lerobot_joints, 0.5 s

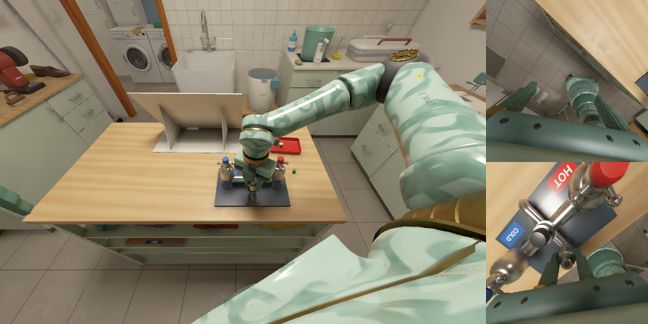R joints 106 47 -118 124 -119 82 -71, 381 -200 95, 0 0 -100, -83 -55 0, 29. L joints 102 63 -77 114 150 -134 103, 413 303 281, 0 0 -100, 0 -100 0, 110. Torso joints 353. Base. Head -27 48. Camera 130 -35 538, 59 -30 -75, -45 -89 0
{"right_j1.pos": 106.3, "right_j2.pos": 47.2, "right_j3.pos": -118.4, "right_j4.pos": 123.8, "right_j5.pos": -119.3, "right_j6.pos": 81.5, "right_j7.pos": -70.7, "right_grip.pos": 27, "left_j1.pos": 102.3, "left_j2.pos": 62.9, "left_j3.pos": -77.2, "left_j4.pos": 114.3, "left_j5.pos": 149.8, "left_j6.pos": -133.6, "left_j7.pos": 102.5, "left_grip.pos": 100, "t1.pos": 353.5, "forward.pos": 0.0, "left.pos": 0.0, "turn_left.pos": 0.0, "pan.pos": -26.9, "tilt.pos": 48.2}

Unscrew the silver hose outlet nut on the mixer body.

{"right_j1.pos": 112.0, "right_j2.pos": 44.5, "right_j3.pos": -125.6, "right_j4.pos": 123.9, "right_j5.pos": -115.1, "right_j6.pos": 75.1, "right_j7.pos": -129.0, "right_grip.pos": 40, "left_j1.pos": 102.4, "left_j2.pos": 62.9, "left_j3.pos": -77.2, "left_j4.pos": 114.3, "left_j5.pos": 149.8, "left_j6.pos": -133.6, "left_j7.pos": 102.5, "left_grip.pos": 100, "t1.pos": 353.3, "forward.pos": 0.0, "left.pos": 0.2, "turn_left.pos": 0.0, "pan.pos": -26.9, "tilt.pos": 48.2}
